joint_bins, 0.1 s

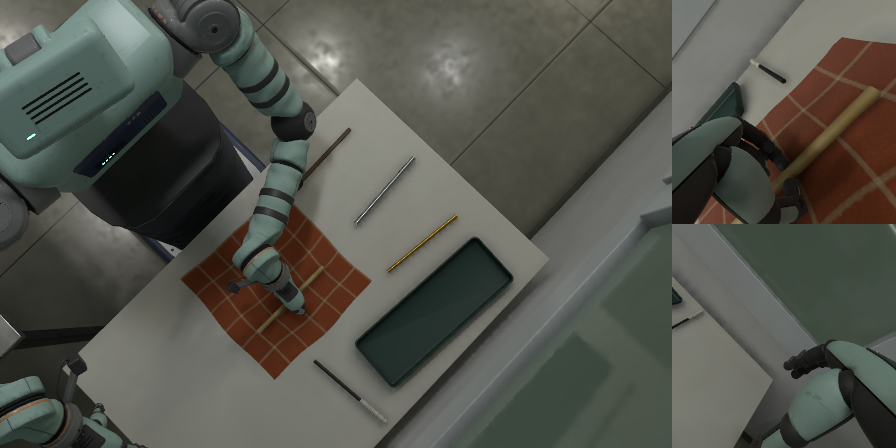R joints 80 100 -42 120 117 -93 74, 472 -324 408, 0 0 -100, 100 0 0, 81, tips 13 -10 103, 18 89 104, 3 90 105. L joints 43 12 -52 89 29 -96 93, 497 -9 0, 0 0 -100, -100 0 0, 5, tips 14 -26 90, 15 -49 92, 5 -38 54. Torso joints 199. Base. Camera 580 39 1451, -9 9 -99, 72 70 0

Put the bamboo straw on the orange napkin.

128 128 128 128 128 128 128 255 128 128 128 128 128 128 128 128 128 128 128 128 128 128 128 128 31 128 128 128 127 127 128 128 128 128 128 128 128 128
